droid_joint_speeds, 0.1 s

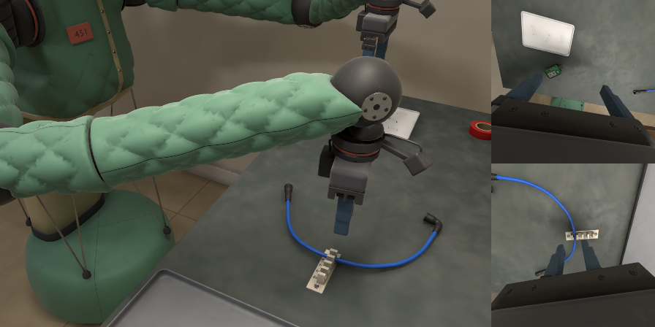R joints 86 40 -74 76 -97 101 -154, 940 -315 100, 0 0 -100, 15 -99 0, 32. L joints 80 27 -59 88 79 -116 56, 858 106 170, 0 0 -100, 0 -100 0, 110. Torso joints 488. Camera 1052 -849 560, -38 73 -57, 88 47 1

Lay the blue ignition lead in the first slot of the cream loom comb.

[0.00, 0.00, 0.00, 0.00, 0.00, 0.00, 0.00, 0.71, 0.00, 0.00, 0.00, 0.00, 0.00, 0.00, 0.00, 0.00, 0.000]
